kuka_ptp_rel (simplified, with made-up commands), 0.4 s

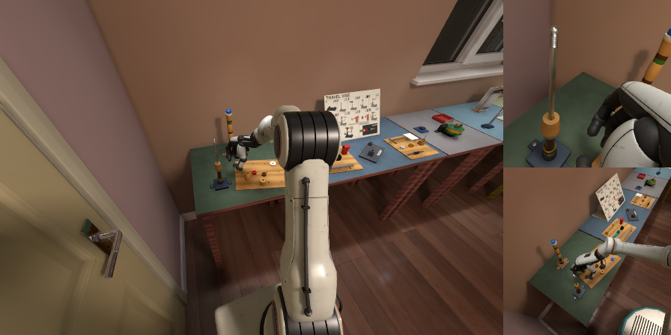R joints 16 29 95 41 50 -70, 714 -18 116, -8 37 -93, 98 20 0, 18, tips 24 39 153, 24 95 156, 9 61 98, -14 57 86, -31 57 77. Torso joints 425. Camera 21 128 738, 70 -25 -67, -34 -94 0

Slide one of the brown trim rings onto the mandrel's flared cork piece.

PTP_REL {A1 7.64, A2 4.33, A3 -0.98, A4 1.75, A5 1.89, A6 -7.91}
GRIP(18.0)
SET_thumb({thumb_x 0.0, thumb_y 1.0, thumb_z 0.7})
SET_index({index_x 0.0, index_y -0.9, index_z 0.3})
SET_middle({middle_x 0.0, middle_y 1.2, middle_z 3.4})
SET_ring({ring_x 0.2, ring_y -0.3, ring_z 2.0})
SET_little({little_x 0.4, little_y -0.8, little_z 4.6})
